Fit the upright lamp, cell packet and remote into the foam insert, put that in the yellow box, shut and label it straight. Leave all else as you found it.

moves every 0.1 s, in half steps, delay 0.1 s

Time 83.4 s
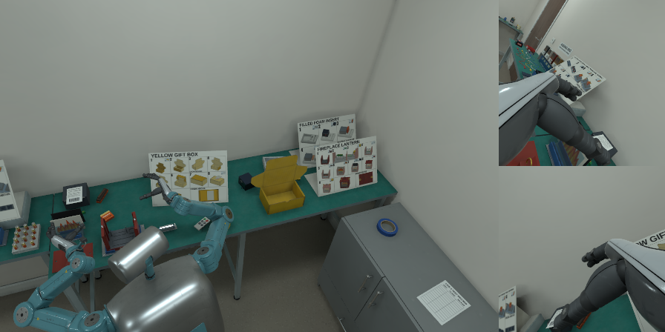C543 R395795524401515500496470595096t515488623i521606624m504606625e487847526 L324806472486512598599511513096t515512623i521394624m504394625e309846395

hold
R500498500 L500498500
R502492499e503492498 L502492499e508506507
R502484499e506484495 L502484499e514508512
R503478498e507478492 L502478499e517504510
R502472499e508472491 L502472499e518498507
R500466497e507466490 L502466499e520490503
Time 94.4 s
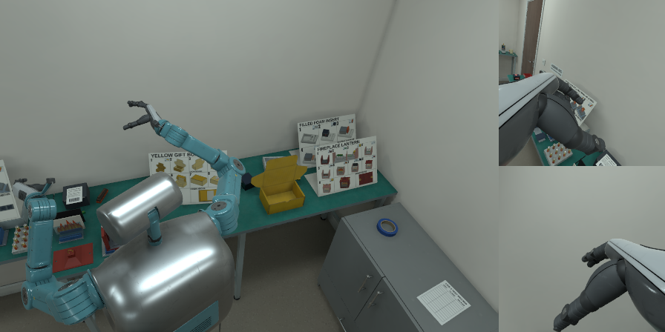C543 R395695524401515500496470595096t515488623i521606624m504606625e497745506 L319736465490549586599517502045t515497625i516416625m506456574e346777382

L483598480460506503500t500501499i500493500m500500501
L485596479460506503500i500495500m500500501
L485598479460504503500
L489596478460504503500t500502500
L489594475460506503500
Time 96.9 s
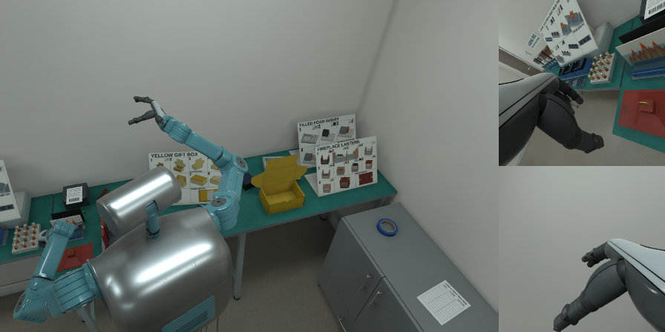C543 R399694535401515506501470595096t515488623i521606624m504606625e499745511 L311821456488599492593508463044t515494625i515413626m506456574e343784375

B555479453
B557478451
B556479451
B553480453
B547482458
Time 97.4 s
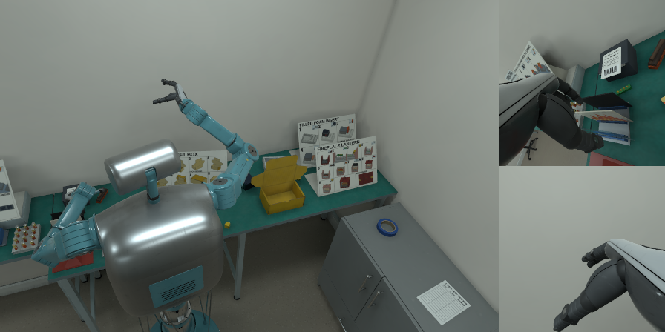C543 R418695574404515524518470594096t515488623i521606624m504606625e511745531 L317821513487599493585508447044t515494625i515413626m506456574e333784425

B539485466
L502498497500500500500 B528490476
L500498496 B516494486
hold
hold
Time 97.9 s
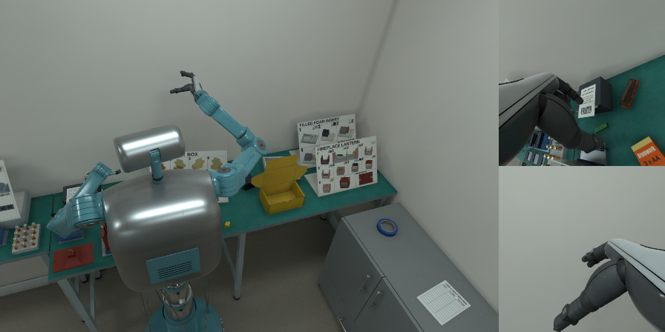C543 R431695594407515533527470591096t515488623i521606624m504606625e521745542 L325822542486599494579507439044t515494625i515413626m506456574e332784458

hold
hold
hold
hold
hold
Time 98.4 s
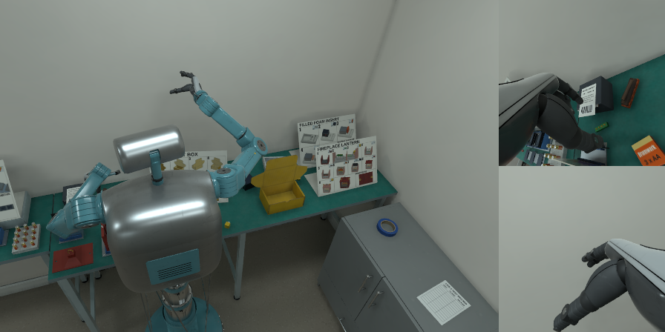C543 R431695592407515533527470591096t515488623i521606624m504606625e521745542 L325821541486599494579508439044t515494625i515413626m506456574e332784457

L504520493494500503500
L509546489484502507500
L517572487477504512500
L521586487470504515500
L528594491469502517500
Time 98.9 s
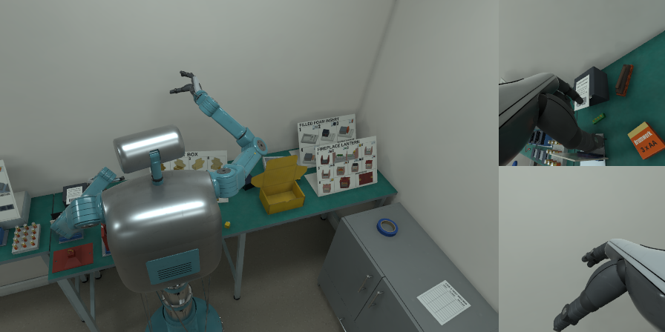C543 R431695592407515533527470591096t515488623i521606624m504606625e521745542 L327832538480596482578505437044t515494625i515413626m506456574e335786459

L531592499472502516500
L524582502480502511500
L515570502487502506500
L507558500
L503546499
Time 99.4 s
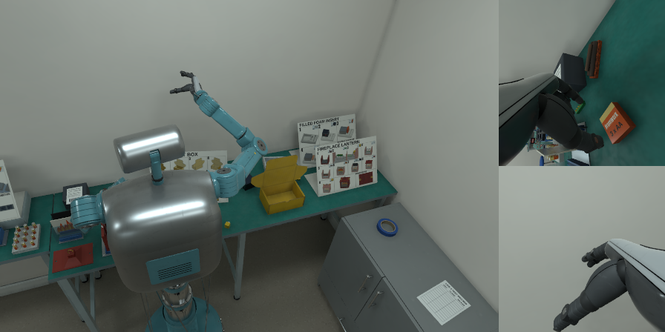C543 R431695592407515533527470591096t515488623i521606624m504606625e521745542 L332854537470588464577500436044t515494625i515413626m506456574e349789469

L501526498
L500510500
hold
hold
hold
L501502498500502500500
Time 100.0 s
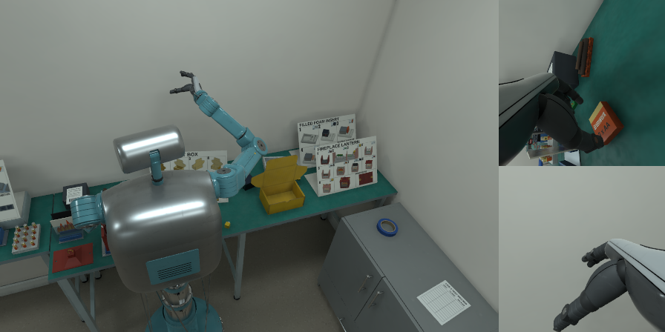C543 R431695592407515533527470591096t515488623i521606624m504606625e521745542 L332859537470588464576500436044t515494625i515413626m506456574e352790470

L505506496
L506510494500502500500
L506510494500504500500
L505510496
L505508496500502500500
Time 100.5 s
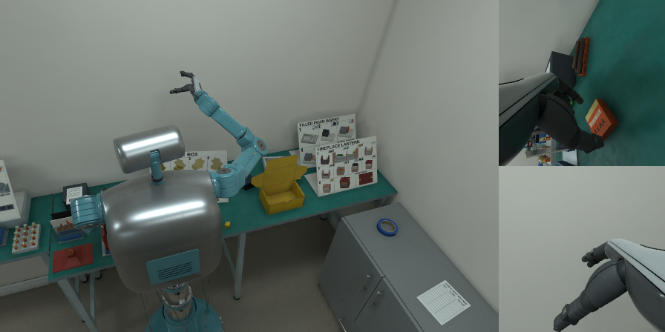C543 R431695592407515533527470591096t515488623i521606624m504606625e521745542 L333861536469588465575500434044t515494625i515413626m506456574e353791469

L504510498500502500500
L501510498
L501510498
L500510500
L502512501
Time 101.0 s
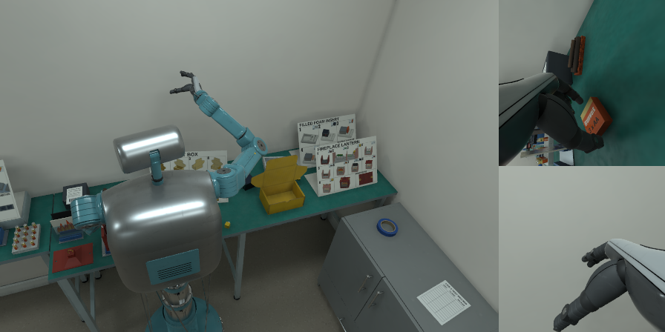C543 R431695592407515533527470591096t515488623i521606624m504606625e521745542 L334863535468588465574500433044t515494625i515413626m506456574e353791469

L502512501
L500510500
L497510501
L500510500
L500500500
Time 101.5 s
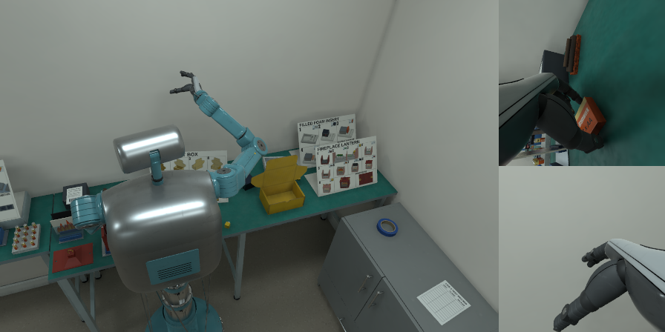C543 R431695592407515533527470591096t515488623i521606624m504606625e521745542 L334866535468588465574500433044t515494625i515413626m506456574e355792470

hold
hold
hold
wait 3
Lt500496500i500504500
L501498498499500502500
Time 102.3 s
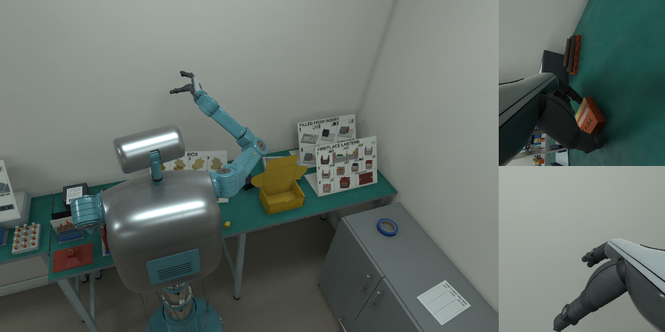C543 R431695592407515533527470591096t515488623i521606624m504606625e521745542 L334866535469588465574500433044t515494625i515413626m506456574e355792470

Li500504500
L500498500500500500500t500497500i500504500
Lt500497500i500505500
Lt500497500i500505500
Lt500497500i499505500
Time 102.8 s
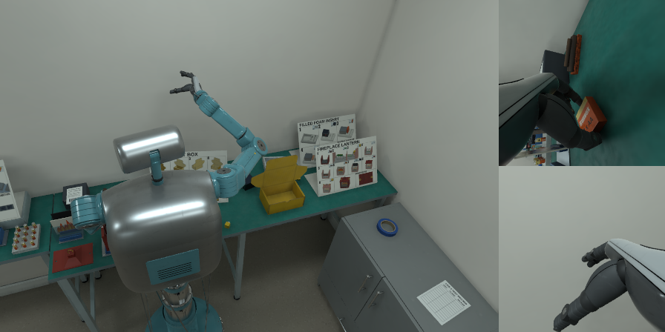C543 R431695592407515533527470591096t515488623i521606624m504606625e521745542 L334865535468588465574500433035t515489625i515420626m506456574e355792470

Lt500501500i499505500
Lt500502500i500505500
Lt501495499i501505499
Lt501483498i502514497m500500497
Lt502473495i503522494
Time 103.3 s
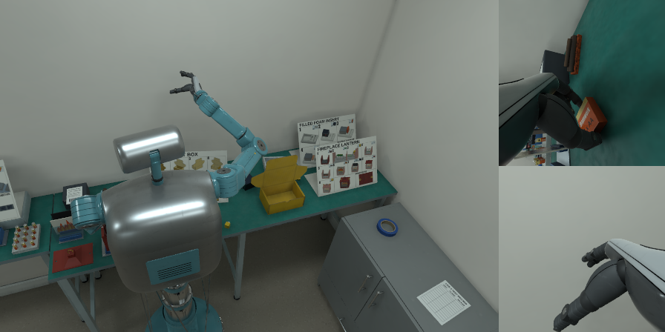C543 R431695592407515533527470591096t515488623i521606624m504606625e521745542 L334865535468588465574500433032t515488624i515425625m506456574e355792470

Lt502473495i503524494m500500497
Lt502472494i503526493m500500497
Lm500500497 E499500
Lm500500497 E484499
Lm500500497 E456498
E421497
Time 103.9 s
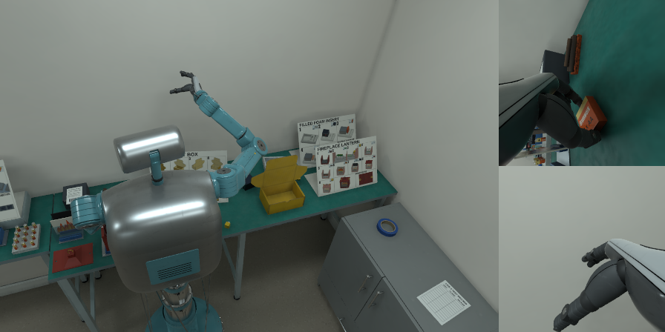C543 R431695592407515533527470591096t515488623i521606624m504606625e521745542 L334865535468588465574500433030t515486624i516425625m506456568e355792470

Lm500500497 E391496
E370496
Lm500500497 E362496
E368496
E389496
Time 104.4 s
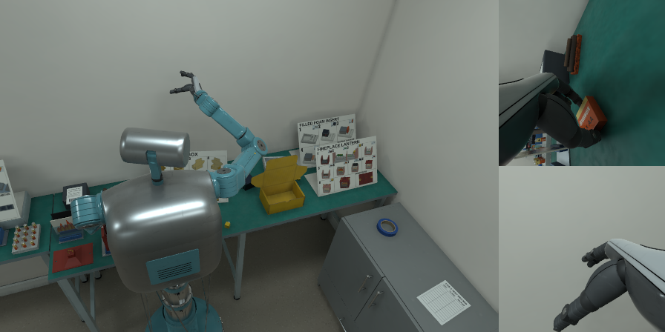C543 R431695592407515533527470591096t515488623i521606624m504606625e521745542 L334865535468588465574500433030t515486624i516425625m506456564e355792470

E420497
hold
hold
hold
hold
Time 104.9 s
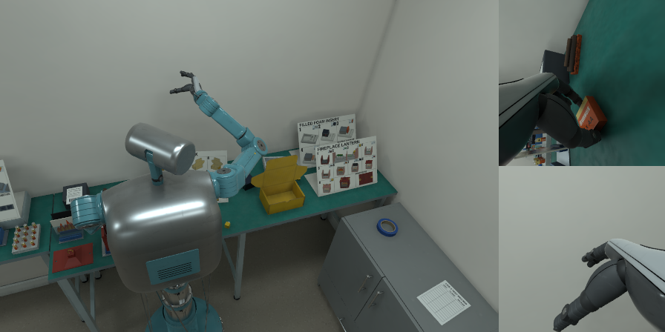C543 R431695592407515533527470591096t515488623i521606624m504606625e521745542 L334865535468588465574500433030t515486624i516425625m506456563e355792470

hold
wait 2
R521508505492500502500 L500480500
R543516509482502505500 L501456502
R568526514473502510500 L505442506501502497500
R585532516467502511500 L515438515501506493500
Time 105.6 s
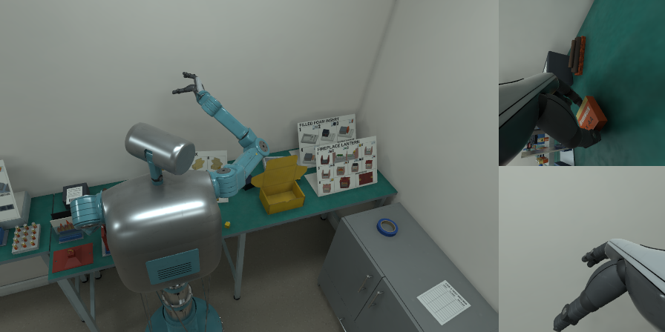C543 R435696593407516532528476593096t515488623i521606624m504606625e525745540 L334861535468588465574500433030t515486624i516425625m506456563e353792468

R593534519463502511500 L529438534504510486500
R593534519463502511500 L542438550506516481500
R593536521464502512500 L550440560508518477500
R593536521464502512500 L552438561508520477500
R594534520463502511500 L551436562508520477500
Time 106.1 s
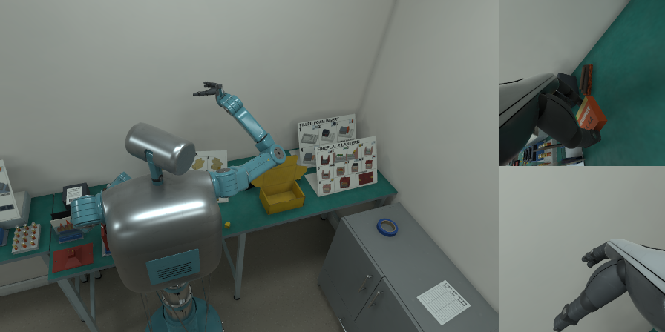C543 R459705598406515529531510595096t515488623i521606624m504606625e542744529 L342845545477593473566494425030t515486624i516425625m506456563e350789470

R593534519463502511500 L550434560508518477500e500474534
R588538517463504511500 L550434560508518477500
R580540514462504509500 L549434558509518479500
R570540508462506509500 L548436556508518480500
R559544505462508509500 L542440555508518480500
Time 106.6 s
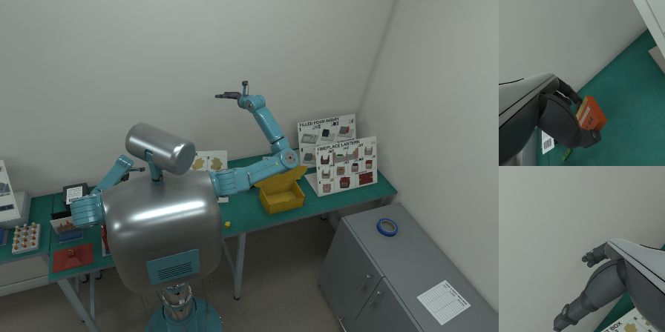C543 R482715603405515526530544584096t515488623i521606624m504606625e553738518 L356828562492598483550489414030t515486624i516425625m506456563e351783479

R548546502462510509500 L534452543505514484500
R538548498463510508500 L524466528505508488500
R534550496463510506500 L513482516503504494500
R533550494463510506500
R531552495463510506500
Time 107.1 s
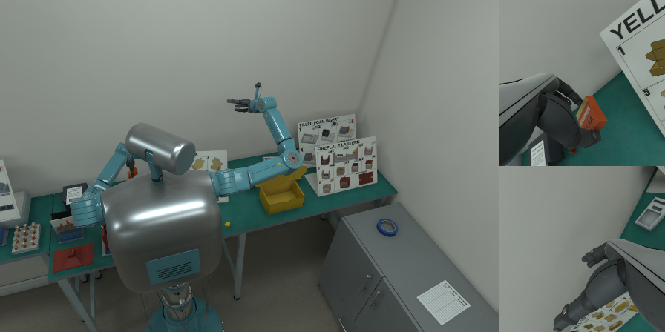C543 R495727603406517529531573561096t515488623i521606624m504606625e556736513 L365817572503599488539488409030t515486624i516425625m506456563e353778485

R532552497463510506500
R532550497463512506500
R530550493464512505500
R527550490464512505500
R521550489464512505500
